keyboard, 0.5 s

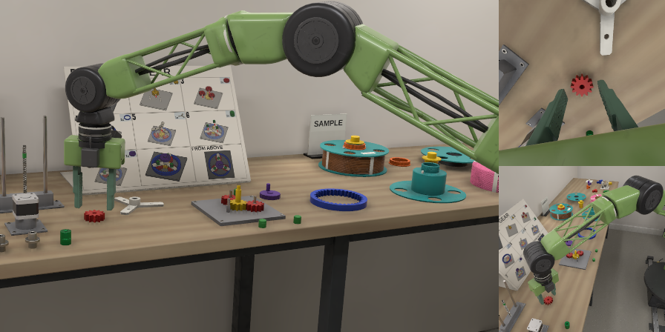R -284 493 1505, 0 100 0, 100 0 -6, 54. Base. Camera 521, 1 25 97, 100 -6 0

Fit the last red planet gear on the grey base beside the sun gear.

> d1 f20 w1
